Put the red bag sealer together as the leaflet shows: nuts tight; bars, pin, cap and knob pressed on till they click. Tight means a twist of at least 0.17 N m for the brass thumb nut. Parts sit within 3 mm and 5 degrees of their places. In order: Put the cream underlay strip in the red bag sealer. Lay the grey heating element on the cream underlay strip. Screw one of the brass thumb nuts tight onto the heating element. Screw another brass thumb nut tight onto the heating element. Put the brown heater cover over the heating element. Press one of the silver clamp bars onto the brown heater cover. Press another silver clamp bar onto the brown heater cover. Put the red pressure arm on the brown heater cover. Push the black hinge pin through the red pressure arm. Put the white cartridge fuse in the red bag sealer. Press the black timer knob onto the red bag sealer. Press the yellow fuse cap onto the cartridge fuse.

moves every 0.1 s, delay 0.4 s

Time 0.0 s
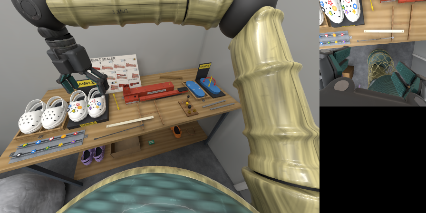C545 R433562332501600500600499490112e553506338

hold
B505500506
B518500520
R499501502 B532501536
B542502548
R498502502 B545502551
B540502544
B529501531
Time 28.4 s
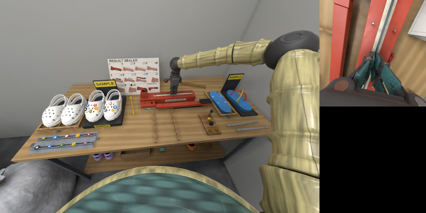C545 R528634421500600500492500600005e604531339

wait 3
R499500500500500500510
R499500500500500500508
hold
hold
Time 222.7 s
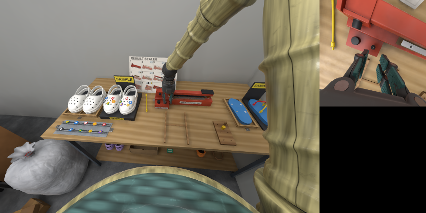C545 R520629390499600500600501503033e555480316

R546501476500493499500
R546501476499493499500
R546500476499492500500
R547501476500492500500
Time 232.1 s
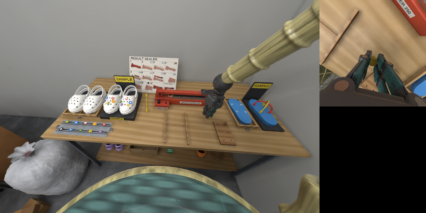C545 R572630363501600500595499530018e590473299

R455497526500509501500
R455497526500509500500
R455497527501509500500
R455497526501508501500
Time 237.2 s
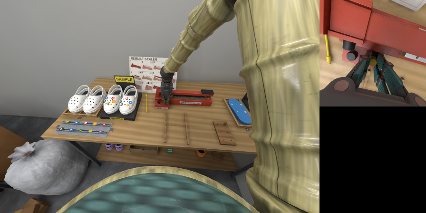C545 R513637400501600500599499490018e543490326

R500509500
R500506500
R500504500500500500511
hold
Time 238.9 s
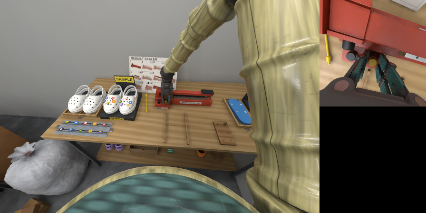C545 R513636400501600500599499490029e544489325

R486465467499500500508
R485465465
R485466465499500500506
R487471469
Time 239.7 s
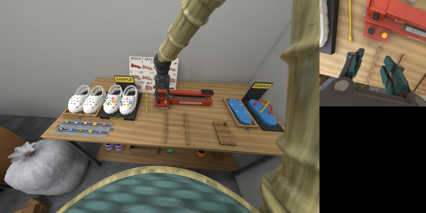C545 R503609378501600500599499490059e540466298

hold
hold
hold
hold
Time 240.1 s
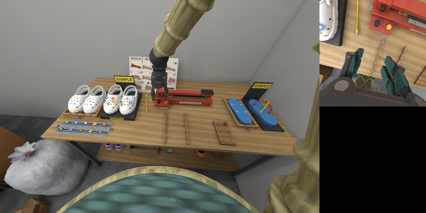C545 R500603371501600500599499490059e540463293

hold
hold
hold
hold
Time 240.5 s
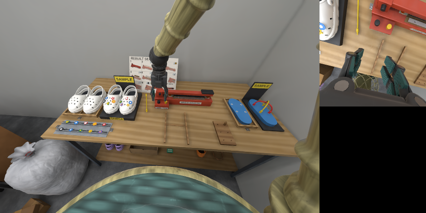C545 R500603371501600499599499490059e540463292

hold
hold
hold
hold
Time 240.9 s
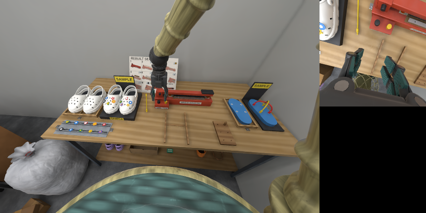C545 R500603371501600499599499490059e540463293

hold
hold
hold
hold
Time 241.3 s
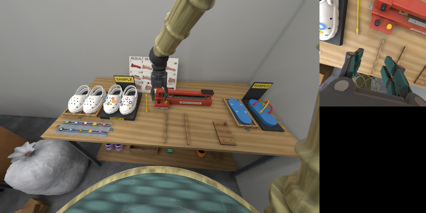C545 R500603371501600499599499490059e540463293

done
